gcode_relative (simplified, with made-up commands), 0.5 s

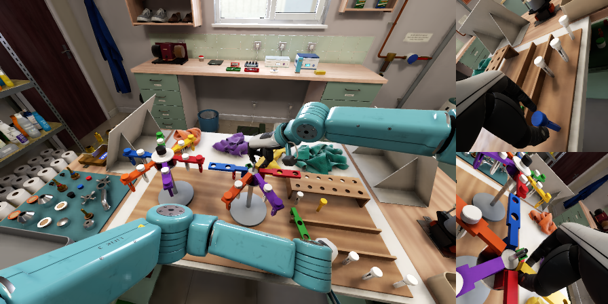R 532 -33 245, 8 -4 -100, 52 86 1, 6, tips 15 32 124, 16 61 125, 7 45 64. L 316 -206 84, 0 0 -100, -72 70 0, 18, tips 15 -24 124, 15 -70 126, 7 -43 74. Base. Head 8 41. Camera 133 12 630, 75 10 -65, 14 -99 0

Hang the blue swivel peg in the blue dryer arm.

T1 G91 G1 X-13.3 Y-47.4 Z55.1 A-0.1 B0.6 C3.5 S11.8
T1 M100 (thumb) 0.1 -4.9 0.3
T1 M100 (index) -0.9 6.2 -0.1
T1 M100 (middle) 0.1 -0.6 5.8
T2 G91 G1 X0.3 Y0.3 Z-2.0 A0.0 B0.0 C0.0 S11.6
T2 M100 (thumb) 0.0 -4.7 -0.2
T2 M100 (index) 0.6 6.5 -0.8
T2 M100 (middle) -0.9 0.2 0.7
